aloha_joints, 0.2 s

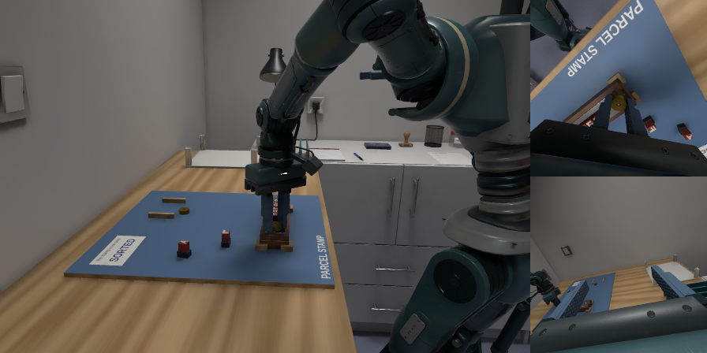R joints 26 18 -20 139 -126 62 1, 400 -2 318, 49 87 -7, 87 -49 -4, 110. L joints 58 127 -93 137 -99 56 -163, 154 455 56, 0 0 -100, -7 100 0, 23. Torso joints 456. Base. Camera -450 830 363, 83 -48 -29, -50 -87 1
[1.010, 2.208, -1.624, 2.393, -1.730, 0.982, -2.852, 0.21, 0.447, 0.311, -0.349, 2.424, -2.204, 1.089, 0.017, 1.00, 0.456, 0.000, 0.000, 0.000]

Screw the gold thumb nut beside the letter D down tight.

[1.011, 2.205, -1.622, 2.391, -1.727, 0.983, -2.861, 0.18, 0.446, 0.312, -0.349, 2.422, -2.202, 1.088, 0.015, 1.00, 0.456, 0.000, 0.000, 0.000]
